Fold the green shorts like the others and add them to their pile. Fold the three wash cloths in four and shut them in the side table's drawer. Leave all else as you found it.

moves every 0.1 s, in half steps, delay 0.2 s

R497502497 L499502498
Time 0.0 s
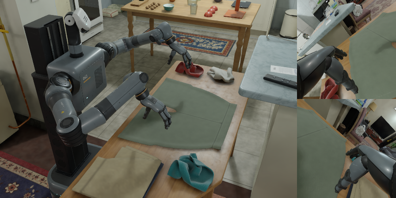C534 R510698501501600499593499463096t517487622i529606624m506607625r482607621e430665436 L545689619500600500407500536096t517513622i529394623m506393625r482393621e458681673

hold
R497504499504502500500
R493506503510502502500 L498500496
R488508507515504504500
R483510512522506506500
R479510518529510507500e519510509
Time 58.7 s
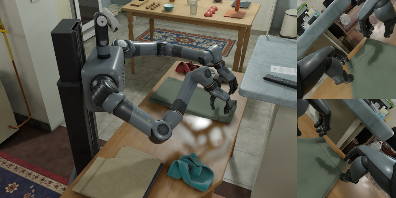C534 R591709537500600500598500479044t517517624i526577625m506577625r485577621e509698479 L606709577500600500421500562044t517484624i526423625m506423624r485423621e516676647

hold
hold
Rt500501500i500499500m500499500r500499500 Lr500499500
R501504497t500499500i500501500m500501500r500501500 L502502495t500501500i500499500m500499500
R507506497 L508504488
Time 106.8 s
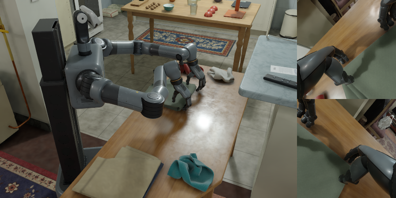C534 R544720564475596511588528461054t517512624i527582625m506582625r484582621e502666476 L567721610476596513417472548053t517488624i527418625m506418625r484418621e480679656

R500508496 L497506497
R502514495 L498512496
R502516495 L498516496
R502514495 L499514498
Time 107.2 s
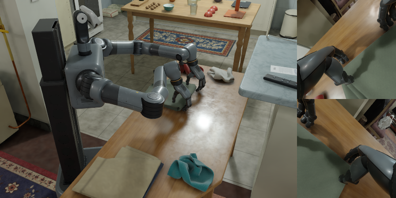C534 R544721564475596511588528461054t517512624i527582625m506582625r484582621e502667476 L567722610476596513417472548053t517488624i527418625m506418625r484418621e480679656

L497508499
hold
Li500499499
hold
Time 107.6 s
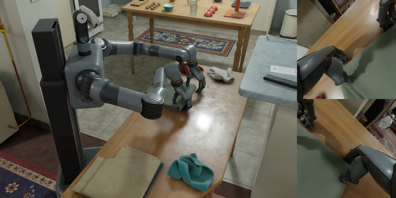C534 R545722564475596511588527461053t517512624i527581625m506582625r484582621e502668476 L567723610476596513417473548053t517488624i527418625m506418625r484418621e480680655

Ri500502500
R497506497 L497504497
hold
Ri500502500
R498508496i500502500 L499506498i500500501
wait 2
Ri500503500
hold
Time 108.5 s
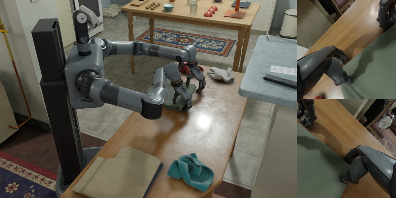C534 R544722564476596511588527461053t517512624i527581625m506582625r484582621e502668476 L567724610477596513417473548053t517488624i527418625m506418625r484418621e480680655

hold
hold
Ri500503501 L497506499i500498500
hold
hold
Ri500504500
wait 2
R497510499500500500500 L497508499499500498500
R497510499498500495500 L496508500498500495500
R495512498496500491500i500505500 L496508500496500491500
R495510498496500491500 L496510500495500489500
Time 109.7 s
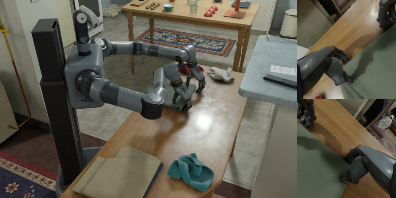C534 R544723564477597510589525461053t517512624i527581625m506582625r484582621e502668476 L567724610478597512416475548053t517488624i527418625m506418625r484418621e479680656

R497508497498500495500t500503500i500499500m500499500r500495500 L496508500497500493500t500497500i500501500m500501500r500505500
R497508499t500509500i500495500m500497500r501494500 L496506500t501491500i500505500m500503500r501506500
R497506499501500502500t501517498i499490499m500495499 L496506500502500504500t501483498i499510499m500505499
R493506499502500504500t502527494i499483498m500491498r500496500 L494506501t502472494i499516497m500509498r500504500
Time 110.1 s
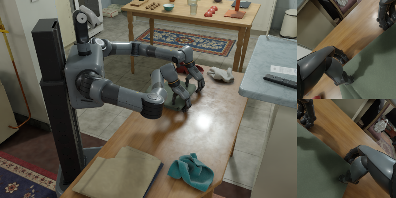C534 R544723564483598508590518460052t517513624i527581625m506582625r484580621e502668477 L567724610485598509415482549052t517487624i527418625m506418625r484420621e476682659

R493506499502500505500i499485497m500491498r500495500 L494504501504500505500t502476494i499515497m500509498r500505500
R494504501t501510498i499492499r501493500 L494502501t499510501i500497501m500501501r500499500
R495504498502500504500t499496502i500499501m500496501r501492500 L496502500503500503500t499512503i500495502r500502500
R495506498502500504500t499491503i500502501r501493500 L496504500502500504500t498519504i501493502m500498501r500499500
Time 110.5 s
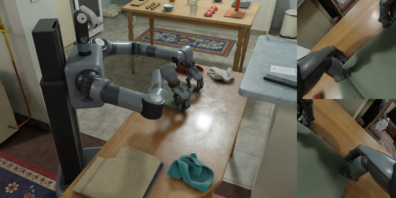C534 R543724565481598509589521460016t518537619i525566623m506572623r485574621e502668477 L566725611482598511415479549016t518463620i525433622m506428623r485426621e476682660

R495506498502500505500t499491503i500502501m500499501r500496500 L494506501502500505500i500498501m500502500r500503500
R494506501502500505500t499492502i500503501m500501501r500501500 Lt500499500i500501500m500501500r500504500
R493508499502500505500t499494502m500500501r500503500 L494508501504500505500t501484497i499507499m500504499r501506500
R493508499502498505500t500495501r500504500 L492508501505500507500t503471493i499514497m500506499
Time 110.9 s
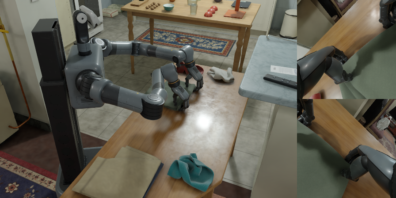C534 R542724565478597510589524461024t517528623i525568624m506570624r486567621e502669477 L565724611480597512416477549038t516482624i526427625m506427624r485427621e477681659

R493510499503498507500t500501500i500501500r500498500 L494508501505500507500t503468489i499517496m500509498
R493510499503500507500t501509498i500497499m500498499r500495500 L496504500503500507500t503475490i499515496m500509498r500503500
R491510500502500510500t501518495i499492498m500496498 L496504500503500507500i499513496m500507498r500504500
R493508499502500510500t503526491i499486497m500493498 L496504500505500507500t502487495r500505500
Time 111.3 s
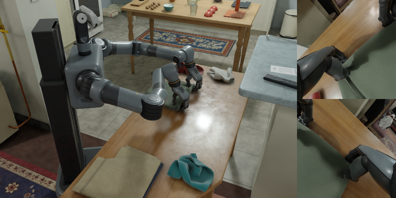C534 R542723565475596512588528461028t517526623i526569624m506570625r486568621e502669476 L564725611476596514417472548006t518458619i525437623m506433623r486432621e477681658

R494506501504500509500t503526489i499485496m500492498 L494506501506500508500t502484494i499515496m500506499r500504500
R493504499504500509500t503521491i499487496m500493498r500498499 L494506501506500508500m500506499r500503500
R495504498503500507500i499487496m500493498r500497499 L495506502505500507500t502483492i499516495m500507498r500503500
Rt503519492m500493498 Lt502481491i499517494m500509497r500504500
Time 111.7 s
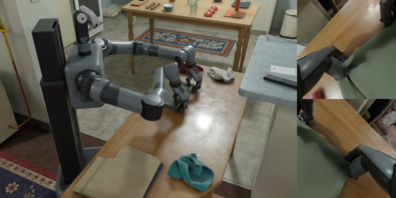C534 R540724566469594514586534462006t518542619i525562623m506565623r486565621e502669476 L563725612471594517418467547005t518457619i525437624m506435623r486437621e479680657

R499506498501500502500i499486496m500492498r500497500 L496508502502500504500i499518494m500509498
R497508497t503520491i499485495m500492498r500497500
R497508497m500491498r500497500 Lt502481491
Rm500491497r500497500 L496506500t502482492i499517494r500502500
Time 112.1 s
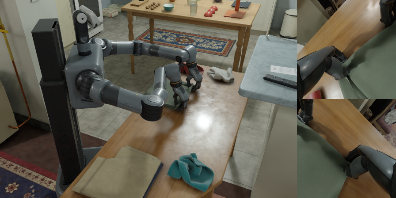C534 R540724566467593515585536462005t518542620i525562623m506564624r486563621e502670476 L563725612469593518419464547004t518457620i525437624m506437624r486440621e480679655

Rt503521490i499484495r500497500 Lt502480491i499518494m500508497
Rt503522490m500491497 Lt502479490i498519493
Lm500509497r500502499
R497506497t503523489i499484494r500498499 L498508501t502478490
Ri499483494m500490497r500497499
Rm500490496 Lm500509496
Lt502477489i498520493r500502500
Rt503524488m500490496r500497500 Lm500510496
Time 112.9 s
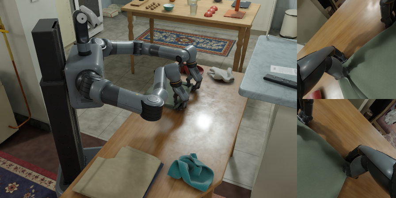C534 R540724566467593515585536462004t518541621i525561624m506563625r486560621e502670476 L563725612469593518419464547004t518458620i525437625m506437625r486442621e480679655

Ri499482493
hold
Li498520492
Lr500502500
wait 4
R497502497 L496500502500500500500
R495494498499500498500 L495494502499500498500
R493484499498500495500m500490496 L492484501498500495500i498521492
R491476500497500493500 L492474501498500495500
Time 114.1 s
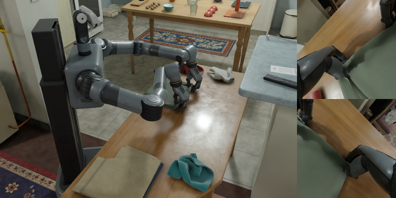C534 R540723566467593515585537462004t518541621i525561624m506563624r486559622e502670476 L563724612469593518419464547003t518458621i525437625m506438625r487443622e480679656

R491468500497500493500 L492466501498500495500
R493466499498500495500t503525488 L491464500498500495500t503476488m500510496
R493466499498500495500 L490466502497498493500
R491466500497500493500 L489466500495500493500
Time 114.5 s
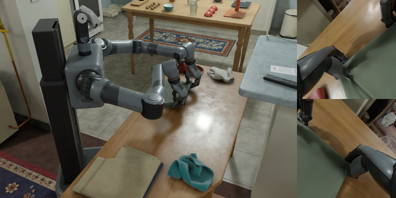C534 R539717566471595513587531462004t518541621i525561624m506562624r486558622e502667477 L562718613473595516418469547003t518458621i525438625m506438624r487443622e478678659

R491466500497500493500m500490496 L491464500495500493500
R491464500497500493500r500498499 L491464500498500495500
R493468499497500493500 L492468501498500495500
R493472499498500495500e518480542 L494470501498500495500
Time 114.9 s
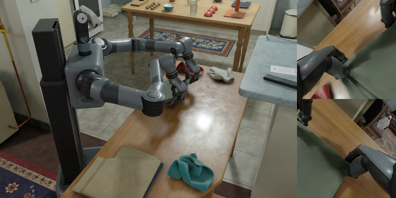C534 R537711567476596511588527461004t518542621i525561624m506562625r486558622e503664477 L560712613477597513416474548003t519458621i525438625m506438625r487443622e476677662

R493478499498498496500e515472539 L493476499498500496500
R495484498498498496500e515474539 L495482498498500496500r500502499
R498490496 L497492497
hold
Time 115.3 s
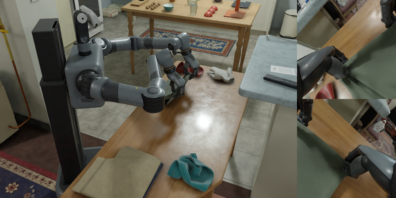C534 R536705568480598509589522461004t518542621i525561624m506562625r486558621e503660478 L559705614481598511415478548003t519458621i525438625m506438625r487443622e474675664

hold
R498502496
hold
hold
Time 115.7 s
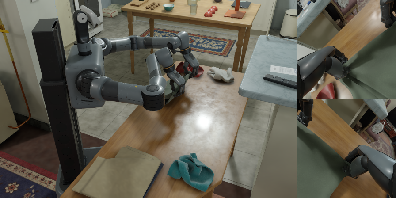C534 R536703567481598508590521461004t518542621i525561625m506562625r486558621e503658478 L559704614482598511415479548003t519458621i525438625m506438625r487444621e474675664

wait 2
R498498496 L498496496
R498490496e515488539 L498488496e495488504
R498478496e515476539 L499478498e494476507
R498468496e515468539 L497466499500500500500e494470507
R498460495e515466539 L497458497e495468504
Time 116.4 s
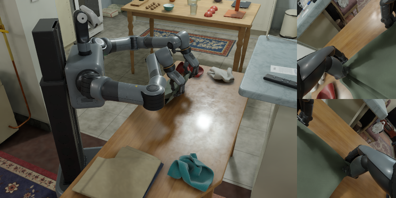C534 R536701568481598508590521461004t518542621i525561625m506562625r486558621e503655478 L559702614482598511415479548003t519458621i525438625m506438625r487444621e474672665

R498452495e515458539 L498450496e497460503
R498460495e515460539 L498460496e495464504
R498464496e516462541 L497464499e493468505
R498464496e516462541 L497464499e493466505
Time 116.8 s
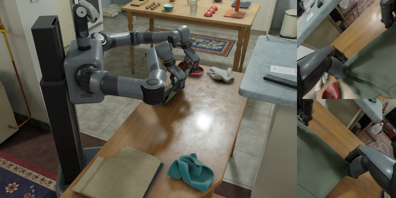C534 R536694568481598508590521461004t518542621i525561624m506562625r486558621e503649478 L559694614482598511415479548003t519458621i525438625m506438625r487444621e474665664

R498460496e516460541 L498460496e495462504
R498458495e516458541 L498458496e495462504
R498458495e516458541 L498456496e495460504
R498456496e516456541 L497456497e493460505
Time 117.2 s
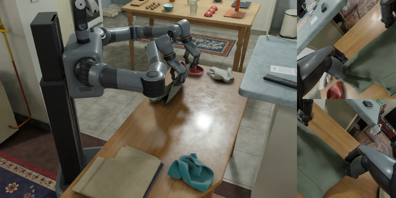C534 R536685568481598508590521461004t518542621i525561624m506562625r486558621e503641478 L559686614482598511415479548003t519458621i525438625m506438625r487444621e474657664

R498458496e517454543 L497458497e493458505
R498454496e517452543 L498454496e495456504
R498454495e517454543 L498454496e495456504
R498454495e517454543 L498454496e493458505
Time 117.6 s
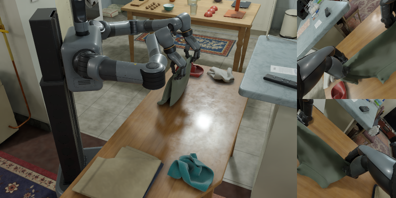C534 R536676568481598508590521461004t518542621i525561624m506562625r486558621e503631478 L559677614482598511415479548003t519458621i525438625m506438625r487444621e474648664

R498456495e517456543 L497456497e493458505
R498456496e517454545 L497454497e493458505
R498456496e517454545 L497456497e493458505
R498456495e517454545 L498456496e493458505
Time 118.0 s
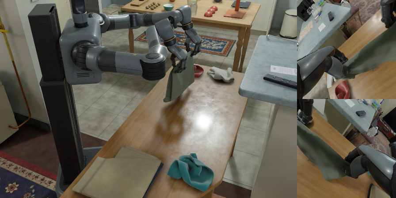C534 R536664568481598508590521461004t518542621i525561624m506562625r486558621e503619477 L559665614482598511415479548003t519458621i525438625m506438625r487444621e474635664

R498460495e517456545 L498458495e493458505
R498468495e517460545 L498466495e492462506
R498480495e517474545 L497480497e492474508
R498492496 L497490497
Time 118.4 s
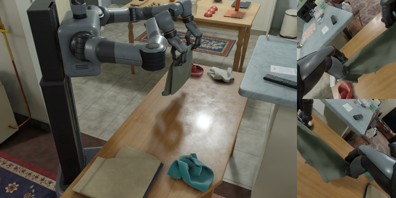C534 R536655568481598508590521461004t518542621i525561624m506562625r486558621e503609477 L559656614482598511415479548003t519458621i525438625m506438625r487444621e474626664

R498498496
hold
hold
hold
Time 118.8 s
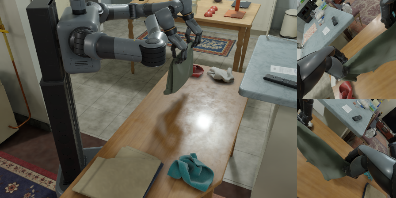C534 R536654568481598508590521461004t518542621i525561624m506562625r486558621e503608477 L559654614482598511415479548003t519458621i525438625m506438625r487444621e474624665

hold
L498500496
R499500494 L497500497500498500500
R504496485502492499500 L490496493499492503500
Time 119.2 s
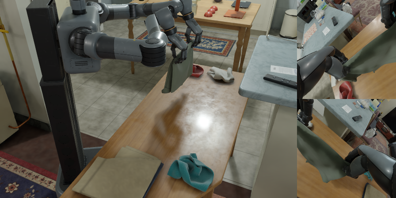C534 R536653568481598508590521461004t518542621i525561624m506562625r486558621e503608477 L559654614482598511415479548003t519458621i525438625m506438625r487444621e474624665

R508490474504484500500 L482490488499484503500
R513484464505478502500 L474484481501476502500
R516482458503472503500 L465480476502470504500
R519480454502466504500 L461478471502466504500
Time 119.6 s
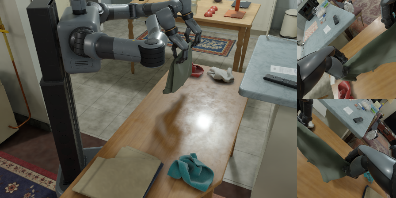C534 R538652565480598508592522468004t518542621i525561625m506562625r486558621e500607472 L557653613480598508411479541003t518458621i525438625m506438625r487444621e473624665

R519478454502464504500 L458478468502466504500
R518482455502466504500 L457482466502466504500
R514484457502470504500 L457484462500468504500
R509488457502472504500 L458488459500472504500
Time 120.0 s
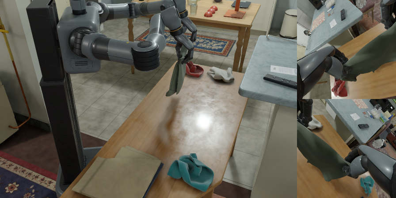C534 R541648557476597503597524489004t518542621i525561625m506562625r486558621e496606465 L550649608477597504405477521003t518458621i525438625m506438625r487444621e473623666

R507492456503474501500 L459492457501474502500
R503496457503476501500 L461496456501476502500
R499500457501478502500e508496509 L460500454501480502500
R499500457502480499500e508496509 L460502454501480502500
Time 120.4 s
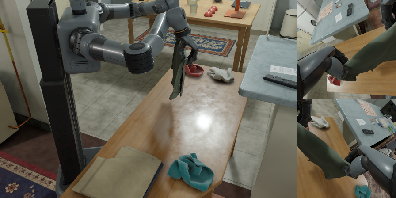C534 R544645549475597498596525510004t519542621i525561625m506562625r486558621e490605458 L541646600475597498403475500003t518458621i525438625m506438625r487444621e475623664

R497500458502480499500e508498509 L459500452500480500500e496488506
R493500459500480500500m500490496 L459500452500480500500e496468511
R491500460501480502500 L459500452501480502500e495458513
R490500458503482501500 L459500450501482502500e496452511
